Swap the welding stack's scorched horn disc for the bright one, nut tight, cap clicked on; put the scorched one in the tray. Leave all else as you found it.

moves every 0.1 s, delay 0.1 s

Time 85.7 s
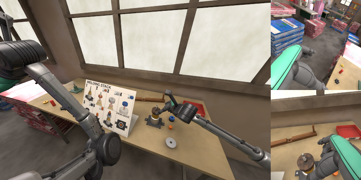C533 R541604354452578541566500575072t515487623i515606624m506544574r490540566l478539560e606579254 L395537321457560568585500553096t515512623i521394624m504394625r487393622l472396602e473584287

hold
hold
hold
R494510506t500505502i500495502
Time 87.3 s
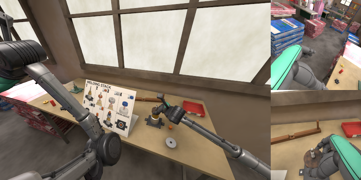C533 R536613358453578541566500575036t515511625i515579626m506544574r490540566l479539560e600583257 L395537321457560568585500553096t515512623i521394624m504394625r487393622l472396602e473584287

R500477500t502531494i504466490e504490506
R500468499t503530494m500500497r500500497l501500497
R500466499t504533493i505467490m500500497r500500497l501500497
R500467499t503533493m500500497
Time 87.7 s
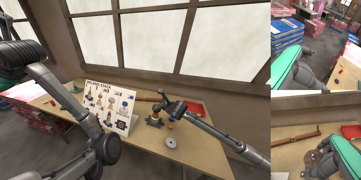C534 R536603358453578541566500575034t515511624i514577625m506544570r491540562l479539556e602579259 L395537321457560568585500553096t515512623i521394624m504394625r487393622l472396602e473584287

R502468500500500499500m500500497r499500497l500500498
R512473505500504499500m500500497r499500497l500500498
R526478510500508500500
R541486516500509500500m500500497r500501498l500501498e510488498
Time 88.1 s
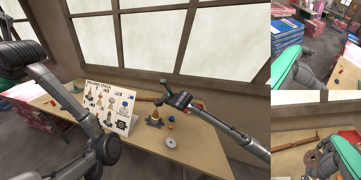C533 R541592360455578544570500572034t514512625i516577625m506544566r490540559l479539553e602576262 L395537321457560568585500553096t515512623i521394624m504394625r487393622l472396602e473584287

R550492519500508500500e513488495
R556498521500508500500e513490493
R556503520500507500500t504532493m500501498r500501499l500501499e511493493
R555506521500506500500e509494493
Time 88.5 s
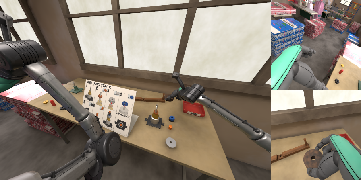C534 R564591369461578548577500563034t514512625i516577625m506544563r490541557l478541552e607572259 L395537321457560568585500553096t515512623i521394624m504394625r487393622l472396602e473584287

R554508521500506500500e506495495
R553511521500506500500t504532493r500501499l500501499e504496497
R554513520501506500500
R553517520501506500500
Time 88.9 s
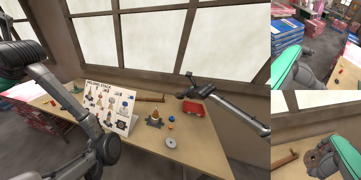C534 R586596378464578551582500557034t515512625i516577625m506545563r490542556l478542551e609570258 L395537321457560568585500553096t515512623i521394624m504394625r487393622l472396602e473584287

R552520520501506500500
R549524519500506500500
R547527518500507499500
R542533517500507499500
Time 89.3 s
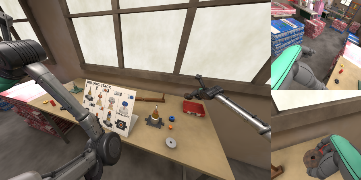C534 R604605385467578553586501551034t515512625i516577625m506545563r490542556l478542551e606571261 L395537321457560568585500553096t515512623i521394624m504394625r487393622l472396602e473584287

R537537515501507499500
R528539511501506500500e483503515
R519537507501506500500e483503514
R511530504500505499500t505532493r499501500e484504512
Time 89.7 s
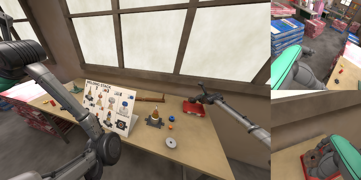C533 R617622390472578556590501543034t515512625i516577625m506545563r490542556l478542551e599572267 L395537321457560568585500553096t515512623i521394624m504394625r487393622l472396602e473584287

R505524502500504499500e486505510
R501513501
hold
R500499500
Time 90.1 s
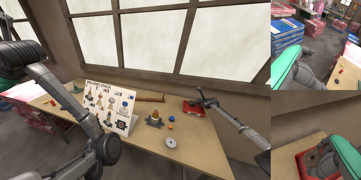C534 R618627390474578557591500541034t517512625i516577625m506545563r490543556l478542551e596573269 L395537321457560568585500553096t515512623i521394624m504394625r487393622l472396602e473584287

hold
hold
R499509495500501500500
R499518491
R500524492500501500500
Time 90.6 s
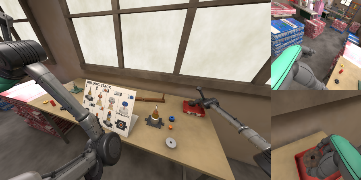C533 R618629389475578557592500540034t518512625i516577625m506545563r490543556l478542551e596575268 L395537321457560568585500553096t515512623i521394624m504394625r487393622l472396602e473584287

R500520497t501532493
R499517499500501500500
R500512499
R500506499
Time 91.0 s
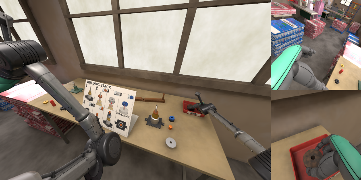C533 R618637388476578557592500539034t516512625i516577625m506545563r490543556l478542551e592577270 L395537321457560568585500553096t515512623i521394624m504394625r487393622l472396602e473584287

hold
hold
hold
R500499500
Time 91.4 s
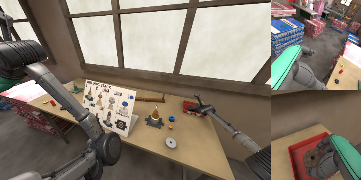C533 R618639387476578557592500539034t516512625i516577625m506545563r490543556l478542551e592577270 L395537321457560568585500553096t515512623i521394624m504394625r487393622l472396602e473584287

hold
R500501500
R500503500
R500499500
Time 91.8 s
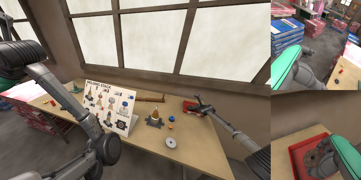C533 R618639388476578558592500539034t517512625i516577625m506545563r490543556l478542551e592577271 L395537321457560568585500553096t515512623i521394624m504394625r487393622l472396602e473584287

hold
hold
hold
hold
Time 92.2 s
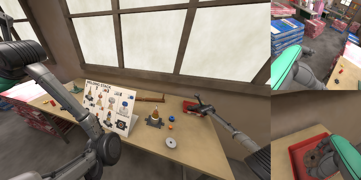C533 R618639388476578557592500539034t516512625i516577625m506545563r490543556l478542551e592577270 L395537321457560568585500553096t515512623i521394624m504394625r487393622l472396602e473584287

hold
R499499500t502531494i503468491
R499500500t501515498i501484497
R499501500t500499500i501500500
Ri501501500
Rt500499500i501502500
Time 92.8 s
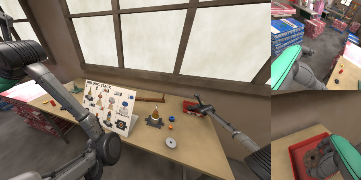C533 R618639388476578558592500539036t517510625i516578625m506545563r490543556l478542551e591577270 L395537321457560568585500553096t515512623i521394624m504394625r487393622l472396602e473584287

Rt500499500i500502500
R500499500t500497500i500503500
R500492500t499493500i499509500m500499505r500500503l500499501
R500483499t499491500i499512500m500498507r500499504l501498505
R500475499t499494500m500499509r501496505l500498504
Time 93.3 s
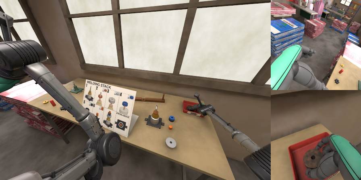C533 R618637388476578557592500539045t516505625i516585626m506544565r490543557l478541551e593577269 L395537321457560568585500553096t515512623i521394624m504394625r487393622l472396602e473584287

R499473497m500500506r500498505l501499506
R489478485502497501500i500501500m500501504r500500504
R477487469504495502500m500500502r500501503l501500504
R470495457504495503500t500501500m500500502r500500502l500500502e533511450
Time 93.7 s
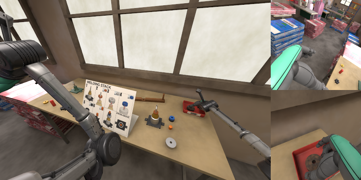C534 R615628384474577558591500541053t515501625i515592625m506544573r490541564l479540558e602579259 L395537321457560568585500553096t515512623i521394624m504394625r487393622l472396602e473584287

R467497455503495503500r500500502e528506453
R466500454502496502500e522503457
R466501455502496502500r500500501e518501460
R467501455502497502500e515498463
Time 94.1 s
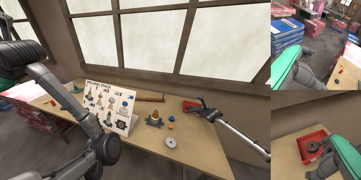C533 R602626367470574560589500545052t515501625i515592625m506543574r490541566l478540559e612580242 L395537321457560568585500553096t515512623i521394624m504394625r487393622l472396602e473584287

R468501454502497502500e514497465
R467502454502497502500e512495467
R467503454502497502500
R467502455502497501500
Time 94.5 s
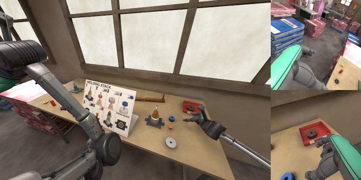C533 R587626347466571561587500549052t515501625i515592625m506543574r490541566l478540559e617579229 L395537321457560568585500553096t515512623i521394624m504394625r487393622l472396602e473584287

R467503455501497501500
R467503455502497502500
R467503455502497502500e506492479
R468504456502497502500
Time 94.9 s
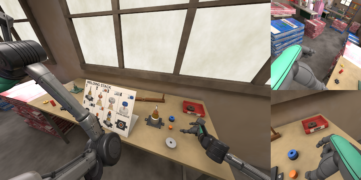C533 R576627331463569562586500552052t515501625i515592625m506543574r490541566l478540559e619577219 L395537321457560568585500553096t515512623i521394624m504394625r487393622l472396602e473584287

R469504459502497502500
R472505464502496502500
R475506469502496502500
R481506477502496502500
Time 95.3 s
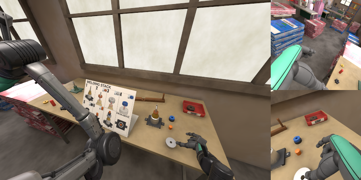C534 R563628314458566562583500556052t515501625i515592625m506543574r490541566l478540559e619575212 L395537321457560568585500553096t515512623i521394624m504394625r487393622l472396602e473584287

R485506484502497502500
R492505492502498501500
R497502497501499501500
R500500500
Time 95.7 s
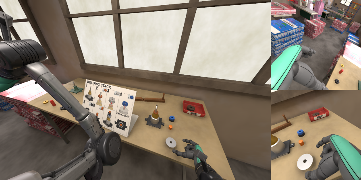C534 R559630310455564562581500559052t515501625i515592625m506543574r490541566l478540559e619576210 L395537321457560568585500553096t515512623i521394624m504394625r487393622l472396602e473584287

hold
hold
R493510510t500498500i500502500
R486519519e482529510
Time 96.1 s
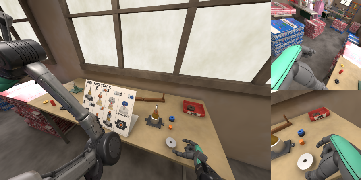C534 R559630310455564562581500559052t515501625i515592625m506543574r490541566l478540559e618578210 L395537321457560568585500553096t515512623i521394624m504394625r487393622l472396602e473584287

R483522522e479532513
R486517518
R492511510
hold
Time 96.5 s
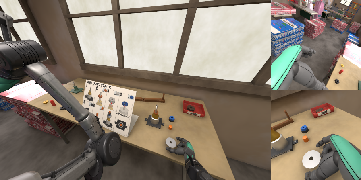C534 R553638318455564562581500559054t515499625i515594625m506543574r490541566l478540559e611588214 L395537321457560568585500553096t515512623i521394624m504394625r487393622l472396602e473584287

hold
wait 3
R501500500
hold
hold
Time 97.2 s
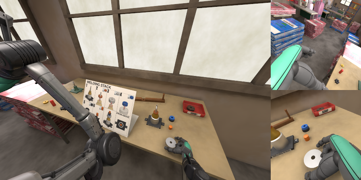C533 R553639318455564562581500559054t515499625i515594625m506543574r490541566l478540559e611588215 L395537321457560568585500553096t515512623i521394624m504394625r487393622l472396602e473584287

hold
Rt500502500i500498500
R499501501t500508500i500492500
Rt500511500i500488500
Rt500511500i500489500
Rt500511500i500489500
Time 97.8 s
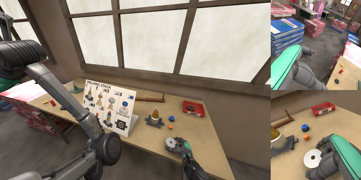C533 R553639318455564562581500559041t515508625i515585626m506543574r490541566l478540559e610588215 L395537321457560568585500553096t515512623i521394624m504394625r487393622l472396602e473584287

Rt500510500i500488500
Rt500498500i500495500
R500497500t500509499i501489499m500500498r500500499l501500499
R500486500500499500500t502522496i503478495m500500497r500500497l501500498
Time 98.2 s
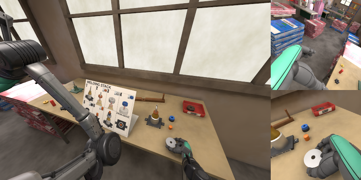C533 R553639318455564562581500559036t515510625i515579626m506543574r490541566l478540559e610588215 L395537321457560568585500553096t515512623i521394624m504394625r487393622l472396602e473584287

R500472502t503533493i504471492m500500497l501500497
R501457505500498500500m500500497r500500497
R500449507500496500500t503534492i503468491m500500497r500500497l500500498e516479510
R500445513500495500500t504534492m500500497l500500498e515478515
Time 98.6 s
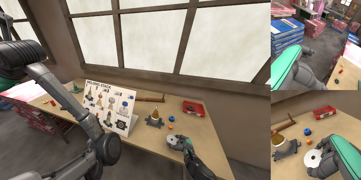C533 R553627319454564561580500560033t514513624i516578625m506544571r490540563l479540556e615583217 L395537321457560568585500553096t515512623i521394624m504394625r487393622l472396602e473584287

R500447518500495500500m500500497r500500497l500501498e511482518
R500450526500495500500e506488521
R500454531500495500500m500500497r500501497l500501498e503493525
R500459538501494500500e498497529
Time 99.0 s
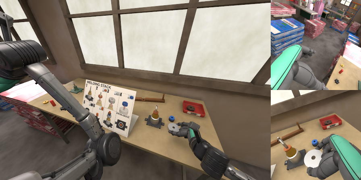C533 R553605329449564557575501566033t515513625i514577625m506544567r490541559l479541554e618578225 L395537321457560568585500553096t515512623i521394624m504394625r487393622l472396602e473584287

R500466541501494500500t503533492m500500497r500501497l500501498e495500531
R501474540501494500500e493500530
R501483536500494500500
R501491529500493500500m500501499r499501499l500500499
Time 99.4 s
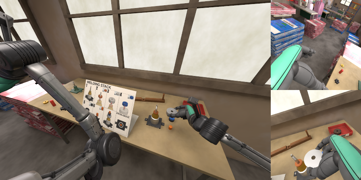C534 R552595343445564554570500571033t515513624i514577625m506544564r490541557l478542552e616578236 L395537321457560568585500553096t515512623i521394624m504394625r487393622l472396602e473584287

R501496521500494500500
R501499511501496500500
R500500504
hold
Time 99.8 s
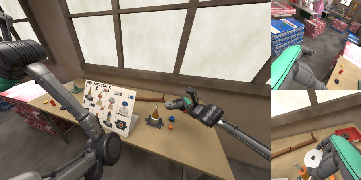C534 R552593350441564550565500576033t515513624i514577625m506545563r489542556l478542551e615577240 L395537321457560568585500553096t515512623i521394624m504394625r487393622l472396602e473584287

hold
hold
hold
R488500505
R476501511
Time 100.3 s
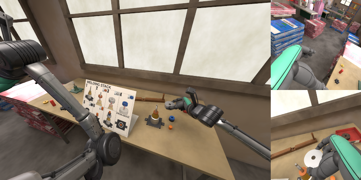C533 R552593351441564550565500576033t515513624i514577625m506545563r489542556l478542551e614578241 L395537321457560568585500553096t515512623i521394624m504394625r487393622l472396602e473584287

R467502515
R467502516t502533492r500501500e477512526
R472501513
R479501509
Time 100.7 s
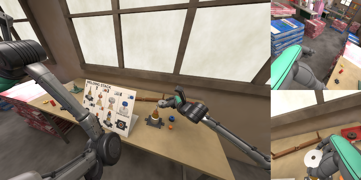C534 R540595357441564550565500576033t515513624i514577625m506545563r490543556l478542551e605583251 L395537321457560568585500553096t515512623i521394624m504394625r487393622l472396602e473584287

R489505504
R496510501
R500516500
R500520500
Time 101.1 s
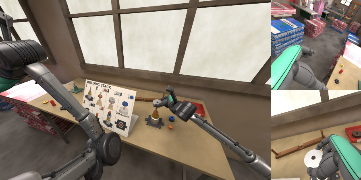C533 R536598359441564550565500576033t514513624i514577625m506545563r490543556l478541551e602586252 L395537321457560568585500553096t515512623i521394624m504394625r487393622l472396602e473584287

R500525500
R500528500
R500528499e497506494
R501524500
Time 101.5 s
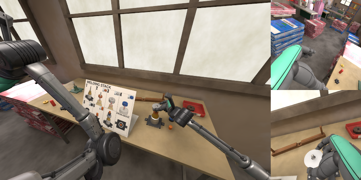C533 R536608359441564550565500576034t514512624i514577625m506545563r490543556l478541551e600589249 L395537321457560568585500553096t515512623i521394624m504394625r487393622l472396602e473584287

R500513500
R500505500
hold
hold
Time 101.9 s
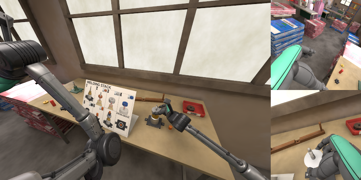C533 R536613359441564550565500576036t515511624i515578625m506545563r490543556l478541551e600590249 L395537321457560568585500553096t515512623i521394624m504394625r487393622l472396602e473584287

R500502500t501517498i503483497
Rt499500500i500499500
Rt500499500i500501500
R501500500t499499500i499502500
R506492495t500499500
R514483489t500498500i500502500
R526479484501502501500t500494500i500507500m500499504r500498503l500499503
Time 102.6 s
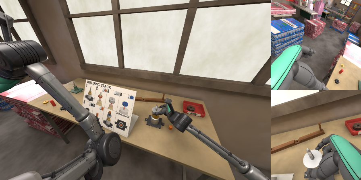C534 R539610357441564550565500576038t515509624i514580625m506545563r490543556l478541551e603588247 L395537321457560568585500553096t515512623i521394624m504394625r487393622l472396602e473584287

R536483484501504502500t500490500i500513500m500500506r500497504
R543496488502505503500t500487500i500516500m500500506r500498506l501498506e525484475
R547509494502505503500t500488500i501515500m500500506r500500504
R548520497502505502500m500499505r500500503l500500503
